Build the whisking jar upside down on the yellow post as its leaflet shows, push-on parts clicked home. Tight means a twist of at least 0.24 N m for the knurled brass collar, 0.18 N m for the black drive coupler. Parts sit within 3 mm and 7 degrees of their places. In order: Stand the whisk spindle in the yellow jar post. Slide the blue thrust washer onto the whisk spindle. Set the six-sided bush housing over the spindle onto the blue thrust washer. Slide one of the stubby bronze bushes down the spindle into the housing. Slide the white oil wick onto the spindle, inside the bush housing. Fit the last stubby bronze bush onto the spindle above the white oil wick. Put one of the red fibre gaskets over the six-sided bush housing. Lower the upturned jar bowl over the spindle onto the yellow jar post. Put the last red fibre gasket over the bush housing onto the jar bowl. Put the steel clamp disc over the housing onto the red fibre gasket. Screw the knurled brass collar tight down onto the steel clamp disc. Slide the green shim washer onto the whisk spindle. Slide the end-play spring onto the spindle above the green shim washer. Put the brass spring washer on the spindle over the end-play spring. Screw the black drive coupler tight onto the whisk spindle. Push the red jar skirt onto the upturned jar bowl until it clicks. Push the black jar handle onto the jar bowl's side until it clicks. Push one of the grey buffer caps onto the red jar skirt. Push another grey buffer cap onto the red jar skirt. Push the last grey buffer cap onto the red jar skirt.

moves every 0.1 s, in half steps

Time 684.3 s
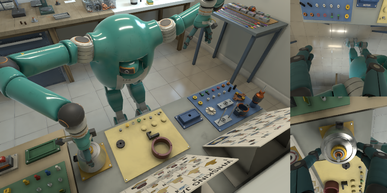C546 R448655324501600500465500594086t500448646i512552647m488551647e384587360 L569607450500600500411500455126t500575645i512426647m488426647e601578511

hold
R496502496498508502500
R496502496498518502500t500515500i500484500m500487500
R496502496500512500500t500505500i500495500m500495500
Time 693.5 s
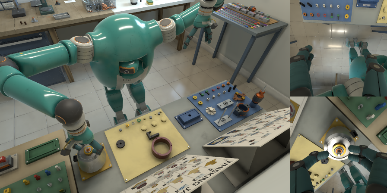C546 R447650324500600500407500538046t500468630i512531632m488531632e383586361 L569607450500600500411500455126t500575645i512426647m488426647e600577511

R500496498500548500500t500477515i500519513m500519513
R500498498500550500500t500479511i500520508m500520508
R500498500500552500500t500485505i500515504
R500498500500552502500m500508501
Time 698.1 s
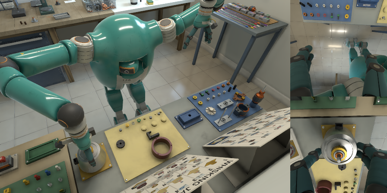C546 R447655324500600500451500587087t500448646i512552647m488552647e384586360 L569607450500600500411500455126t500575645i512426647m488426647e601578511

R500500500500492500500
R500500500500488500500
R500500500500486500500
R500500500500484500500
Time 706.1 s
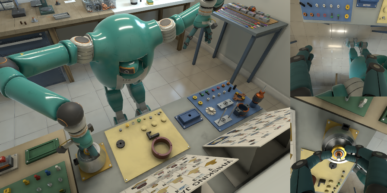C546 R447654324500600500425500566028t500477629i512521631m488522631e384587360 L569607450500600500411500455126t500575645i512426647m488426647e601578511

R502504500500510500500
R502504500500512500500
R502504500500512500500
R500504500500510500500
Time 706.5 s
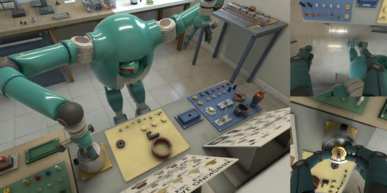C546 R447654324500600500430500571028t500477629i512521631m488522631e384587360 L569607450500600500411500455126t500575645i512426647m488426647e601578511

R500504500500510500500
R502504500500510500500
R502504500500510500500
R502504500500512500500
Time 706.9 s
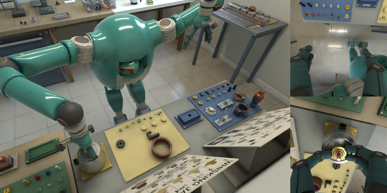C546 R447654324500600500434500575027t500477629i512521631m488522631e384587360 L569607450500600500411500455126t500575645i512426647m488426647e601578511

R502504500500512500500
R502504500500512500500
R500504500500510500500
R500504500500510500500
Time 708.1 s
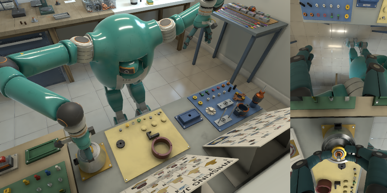C546 R447654324500600500452500588027t500477629i512521631m488522631e384586360 L569607450500600500411500455126t500575645i512426647m488426647e600578511

R500500500500498500500
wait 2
R500500500500500500500
hold
R500502500500504500500t500515493i500486492m500484492
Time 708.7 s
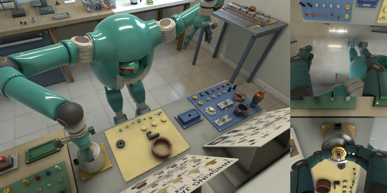C546 R447654324500600500450500587027t500477629i512521631m488522631e384586360 L569607450500600500411500455126t500575645i512426647m488426647e600578511

R500504500500512500500
R500506500498516500500
R500506500500518500500
R500506500500518500500
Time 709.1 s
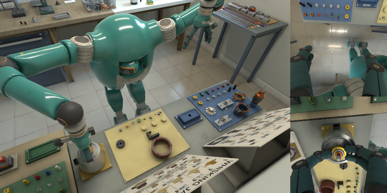C546 R447654324500600500458500591027t500477629i512521630m488522631e383587360 L569607450500600500411500455126t500575645i512426647m488426647e600578511

R500500500500498500500
hold
hold
hold
hold
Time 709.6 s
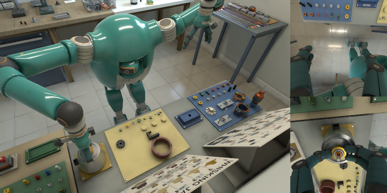C546 R447654324500600500457500590027t500477629i512521630m488522631e383587361 L569607450500600500411500455126t500575645i512426647m488426647e600578511

Rt500512494i500489494m500487494
Rt500505498i500496498m500495498
Rt500499500i500501500m500501500
Rt500498500i500502500m500502500
Rt500497500i500503500m500504500
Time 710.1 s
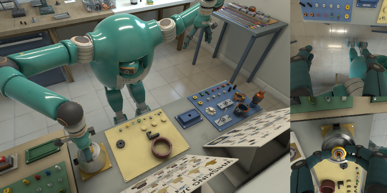C546 R447654324500600500457500590029t500476629i512521630m488522631e383587361 L569607450500600500411500455126t500575645i512426647m488426647e600578511

Rt500496500i500504500m500504500
Rt500494501i500506500m500505500
Rt500497500
Ri500503500
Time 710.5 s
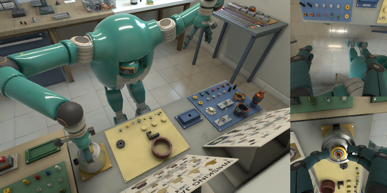C546 R447654324500600500457500590039t500471630i512526631m488527631e383587361 L569607450500600500411500455126t500575645i512426647m488426647e600578511

hold
hold
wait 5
R500478500
R502456500t500506500i500496500m500496500
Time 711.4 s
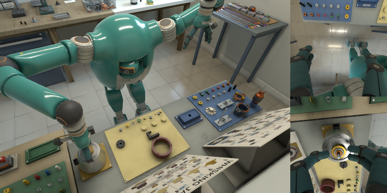C546 R447652324500600500457500590041t500470629i512528631m488529631e383586361 L569607450500600500411500455126t500575645i512426647m488426647e600578511

R508446508t500507500i500490500m500490500
R521456521500502500500i500495500m500495500
R539486545500504500500i500495500m500495500
R560514564500504500500i500496500m500496500
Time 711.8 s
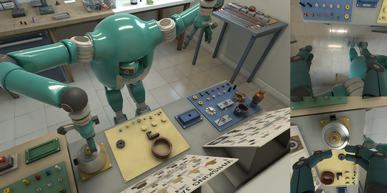C546 R453645330500600500459500591027t500477629i512521631m488522631e385584360 L569607450500600500411500455126t500575645i512426647m488426647e600578511

R566528572500506500500t500501500
R568532572500506500500t500502500e543498477
R568532574500506500500t500500499m500499499
R566530574500506500500t500504498i500496498m500496498
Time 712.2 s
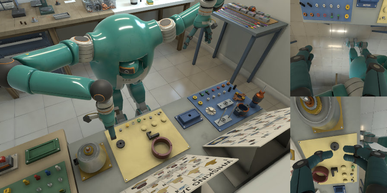C546 R466651344500600499462501593023t500478629i512518631m488518631e394584355 L569607450500600500411500455126t500575645i512426647m488426647e601578511

R566532572502506500500t500501500i500499500m500499500
R566532572502506500500t500504499i500497499m500497499
R566532572500506498500t500501501i500502501m500502501
R566530572500506498500e581508480
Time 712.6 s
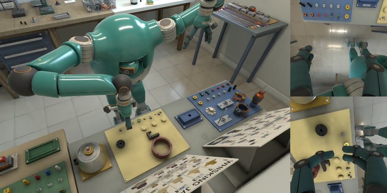C546 R483658361500600499467500594018t500481629i512516630m488517630e409587349 L569607450500600500411500455126t500575645i512426647m488426647e601578511

R566530572m500502501e588510484
R562530568500504500500e588514488
R543534551500504500500e566518492
R525532527
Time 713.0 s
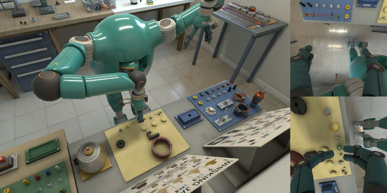C546 R493664373499600499470500595020t500481629i512518631m488518631e426590347 L569607450500600500411500455126t500575645i512426647m488426647e601578511

R510522510502502498500
hold
hold
hold
hold
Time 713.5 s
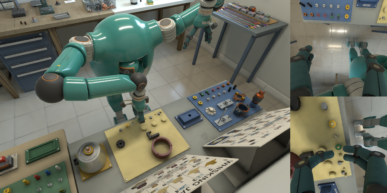C546 R495667374500600500471500596020t500481629i512518631m488518631e428592346 L569607450500600500411500455126t500575645i512426647m488426647e600578511

hold
hold
R500516498
R502530496
R502534498
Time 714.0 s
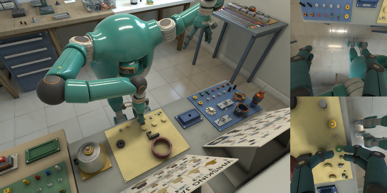C546 R495671374500600500470500596020t500481629i512518631m488518631e428594346 L569607450500600500411500455126t500575645i512426647m488426647e600578511

R500528498
R498516500
R500506500
hold
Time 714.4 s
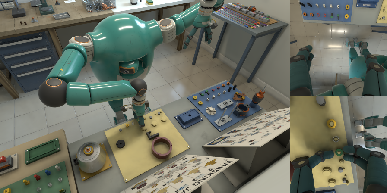C546 R495674374500600500470500596020t500481629i512518631m488518631e429596346 L569607450500600500411500455126t500575645i512426647m488426647e600578511

Rt500505500i500496500m500496500
Ri500495500m500495500
Rt500505500i500495500m500495500
Rt500503500i500495500m500495500
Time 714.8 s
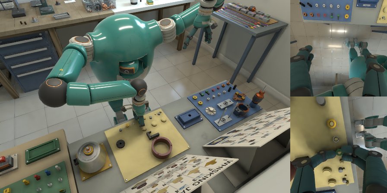C546 R495674374500600500470500596011t500486629i512514631m488514631e429596346 L569607450500600500411500455126t500575645i512426647m488426647e600578511

Rt500503500i500495500m500495500
Rt500498500i500499500m500495500
Rt500499500m500499500
Rt500501499i500498499m500499499
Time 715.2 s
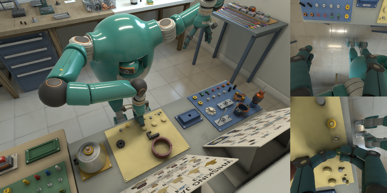C546 R495674374500600500470500596008t500485630i512511631m488510631e429596346 L569607450500600500411500455126t500575645i512426647m488426647e600578511

hold
R500500500t500503499
hold
hold
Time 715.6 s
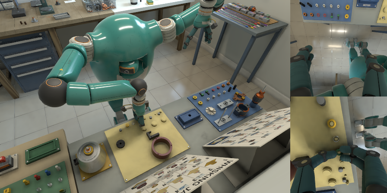C546 R495674374500600500470500596006t500487629i512510630m488510630e429596346 L569607450500600500411500455126t500575645i512426647m488426647e600578511

R500492500i500498500m500499500
R498482498
R488466486i500498499
R473456471t500502499m500498499
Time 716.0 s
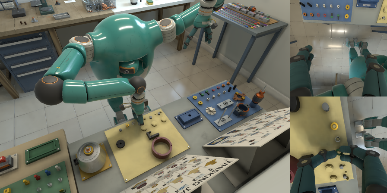C546 R494670373500600500470500596006t500487629i512510631m488510631e427594346 L569607450500600500411500455126t500575645i512426647m488426647e600578511

R455454453
R440456440e418468514
R434458432500498502500
R434458432
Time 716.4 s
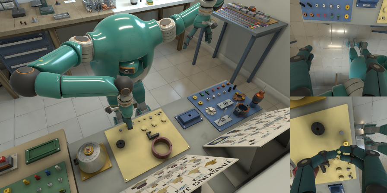C546 R480659359500600500470500595006t500487629i512510631m488510631e410588349 L569607450500600500411500455126t500575645i512426647m488426647e600577512

R436460432
R436460432
R436458432
R434458432
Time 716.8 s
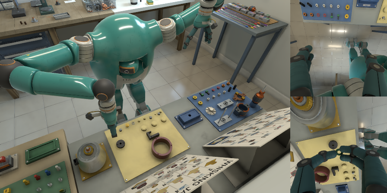C546 R466650345500600500470500595006t500487629i512510631m488510631e395585355 L569607450500600500411500455126t500575645i512426647m488426647e600577512

R436458432
R436460432
R436460432
R440464438
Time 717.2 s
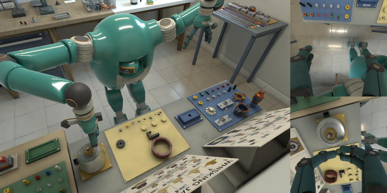C546 R454642332500600500470500595006t500487629i512510631m488510631e385584360 L569607450500600500411500455126t500575645i512426647m488426647e600577512

R457484455e484494512
R473504473e492498506
R490508486e498500502
R498504496
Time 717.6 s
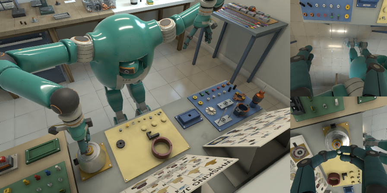C546 R447641325500600500469500595006t500487629i512510631m488510631e383583362 L569607450500600500411500455126t500575645i512426647m488426647e600578511

hold
hold
hold
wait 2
R500510496
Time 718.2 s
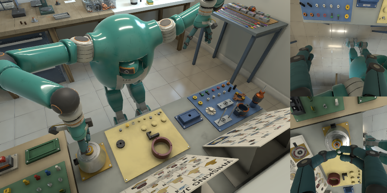C546 R447641325500600500470500595006t500487629i512510631m488510631e383583362 L569607450500600500411500455126t500575645i512426647m488426647e601578511

R500518494
R502520492
R502516492
R502514496
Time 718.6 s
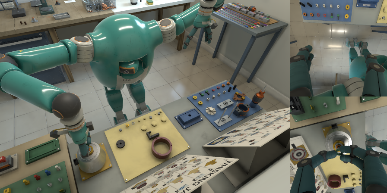C546 R447645324500600500470500595006t500487629i512510630m488510631e384584361 L569607450500600500411500455126t500575645i512426647m488426647e601578511

R500510500
R500508500
R500510500
R500514500
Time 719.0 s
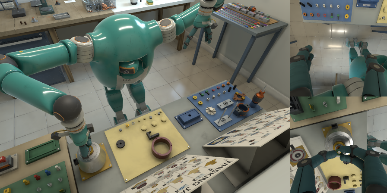C546 R447647324500600500470500595006t500487629i512510630m488510630e384585361 L569607450500600500411500455126t500575645i512426647m488426647e601578511

R500518500
R500518500
R500514500
R500508502t500500499i500501500m500501500
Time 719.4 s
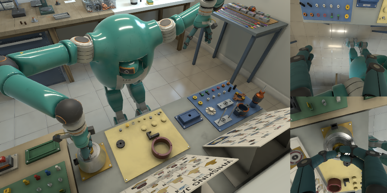C546 R447650323500600500470500595006t500487629i512510630m488510630e384586361 L569607450500600500411500455126t500575645i512426647m488426647e601578511

Rt500496500i500505500m500505500
Rt500493501i500508500m500508500
Rt500493501i500508500m500508500
Rt500496500i500505500
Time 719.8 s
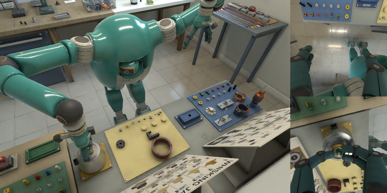C546 R447651324500600500470500595017t500482630i512516630m488516630e384586361 L569607450500600500411500455126t500575645i512426647m488426647e601578511

hold
hold
hold
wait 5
R500476500
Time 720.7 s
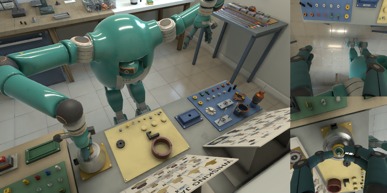C546 R447651324500600500470500595022t500480629i512519630m488519631e384586361 L569607450500600500411500455126t500575645i512426647m488426647e601578511

R502456504t500501500
R521462523500498500500t500503499i500498499m500498499
R541482547500496500500t500502500i500498500m500498500
R556508565500494500500t500502500i500499500m500499500
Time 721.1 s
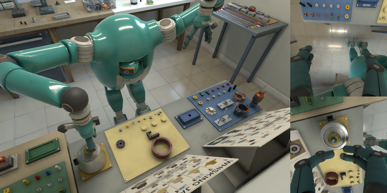C546 R452644329500600500468500595018t500482629i512518630m488518630e385584360 L569607450500600500411500455126t500575645i512426647m488426647e601578511

R562528572500494500500t500503499i500498499m500498499e534498481
R562538574502492500500e541502477
R562538574502492500500t500499500i500499500m500499500e545506475
R562540574500492500500t500498501i500500501m500500501e551512473
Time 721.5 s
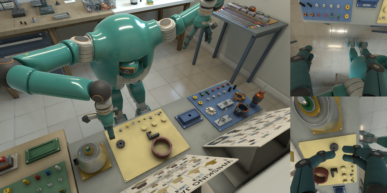C546 R465651344500600500463500593015t500484628i512516629m488516629e393585356 L569607450500600500411500455126t500575645i512426647m488426647e600577511

R564540576500492498500e559512472
R564538574502494498500t500499501e565514472
R562538574502494500500e575514474 Le500500500
R562540574500492500500e583514476
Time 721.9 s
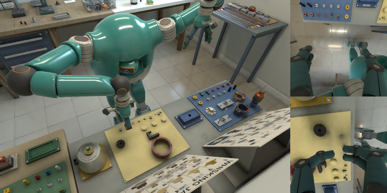C546 R479659360500600500458500591017t500482629i512516630m488517630e407587350 L569607450500600500411500455126t500575645i512426647m488426647e600577512

R558540570500492500500
R543534551500494498500
R523534527
R508524510
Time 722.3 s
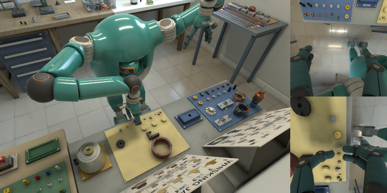C546 R489668371500600500455500589017t500482629i512516630m488517630e421592346 L569607450500600500411500455126t500575645i512426647m488426647e601578511

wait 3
R500500500
hold
hold
R500516500
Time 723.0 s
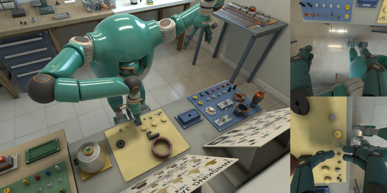C546 R489669371500600500455500589017t500482629i512516630m488517630e422592346 L569607450500600500411500455126t500575645i512426647m488426647e601578511

R502530498
R502536498500498500500
R500530500
R500518502
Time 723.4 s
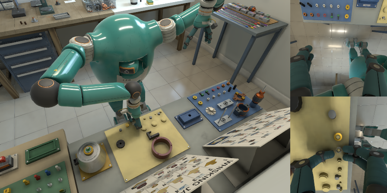C546 R489676371500600500454500589017t500482629i512516630m488517630e423597346 L569607450500600500411500455126t500575645i512426647m488426647e601578511

hold
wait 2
Rt500505500i500495500m500495500
R500502500
hold
